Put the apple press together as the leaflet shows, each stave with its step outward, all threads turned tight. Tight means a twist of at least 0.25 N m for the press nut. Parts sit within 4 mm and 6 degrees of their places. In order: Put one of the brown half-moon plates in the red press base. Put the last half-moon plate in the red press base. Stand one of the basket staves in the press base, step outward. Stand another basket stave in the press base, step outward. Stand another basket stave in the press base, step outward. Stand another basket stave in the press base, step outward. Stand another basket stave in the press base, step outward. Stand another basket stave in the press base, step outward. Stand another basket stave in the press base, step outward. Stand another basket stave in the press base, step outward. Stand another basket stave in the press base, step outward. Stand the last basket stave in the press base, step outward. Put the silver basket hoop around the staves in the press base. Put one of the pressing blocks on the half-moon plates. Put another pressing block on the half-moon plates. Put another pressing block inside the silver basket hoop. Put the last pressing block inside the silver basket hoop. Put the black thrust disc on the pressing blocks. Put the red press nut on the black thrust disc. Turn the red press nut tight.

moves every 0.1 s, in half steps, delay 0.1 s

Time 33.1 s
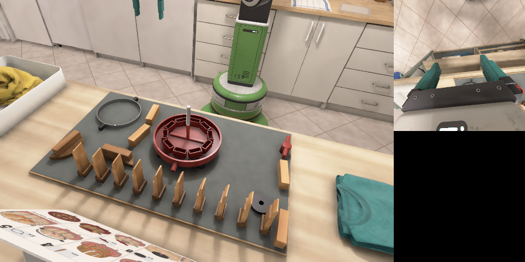C544 R455593520500600500597500475094e494555594

hold
B502499500
B507498500
B514495500
B521493500
B528491500
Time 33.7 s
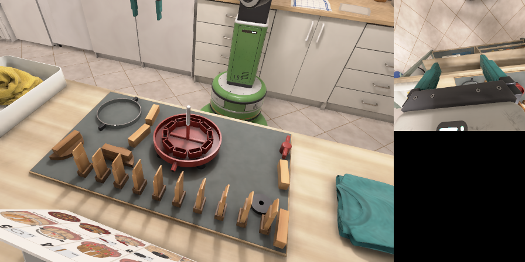C544 R453593516500600500597500475094e492555591

B533489500
B537488500
B540487500
B541486500
B542486501
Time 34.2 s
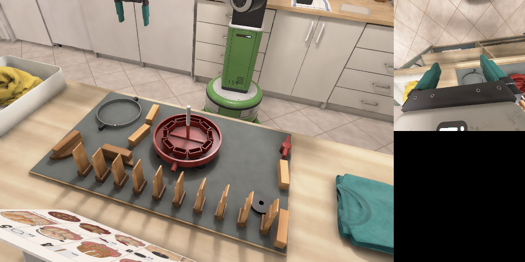C544 R441593498500600500597500475094e481555574

B542486501
B540487500
B536488500
B532489500
B527491500
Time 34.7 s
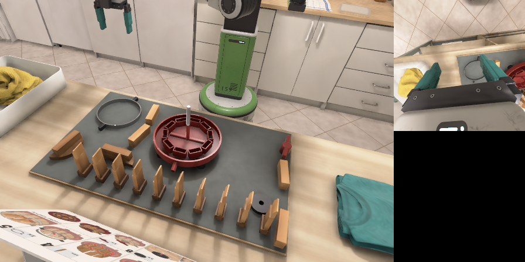C544 R429593479500600500597500475094e469555554

B520493500
B513495500
B507498500
hold
hold
